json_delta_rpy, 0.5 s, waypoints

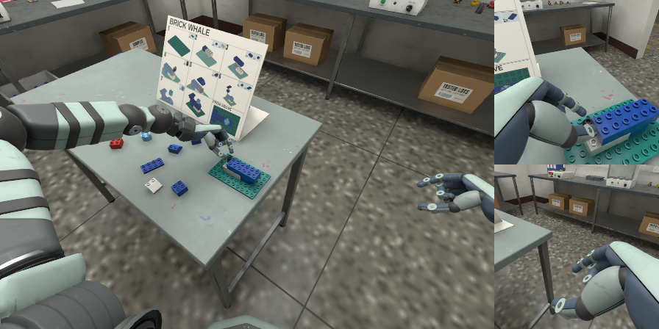R 469 -228 953, 9 71 -70, 99 -12 1, 28, tips 12 11 104, 13 67 106, 5 37 62, -8 34 55. L 534 220 861, -22 -67 -71, -96 29 3, 9, tips 14 -22 105, 13 -51 106, 5 -37 55, -9 -35 49. Base. Camera 127 24 1331, 62 21 -76, 32 -95 0

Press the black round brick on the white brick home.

{"right": {"position": {"x": -0.5, "y": -0.1, "z": 0.2}, "rotation": {"roll": -0.2, "pitch": 0.0, "yaw": -0.3}, "thumb": {"thumb_x": -0.2, "thumb_y": -0.1, "thumb_z": 0.0}, "index": {"index_x": -1.1, "index_y": 1.3, "index_z": 0.2}, "middle": {"middle_x": 0.0, "middle_y": 0.0, "middle_z": 0.1}, "ring": {"ring_x": 0.0, "ring_y": 0.0, "ring_z": 0.1}}, "left": {"position": {"x": -18.9, "y": 1.4, "z": 4.9}, "rotation": {"roll": 0.0, "pitch": 0.1, "yaw": 0.0}, "grip": 0.21, "thumb": {"thumb_x": -1.6, "thumb_y": 3.3, "thumb_z": -0.5}, "index": {"index_x": -0.9, "index_y": -8.8, "index_z": -0.9}, "middle": {"middle_x": 0.0, "middle_y": -0.1, "middle_z": 5.4}, "ring": {"ring_x": 0.0, "ring_y": 1.3, "ring_z": 5.6}}, "base": {"forward": -0.3, "left": -0.1, "turn_left": 0.0}}
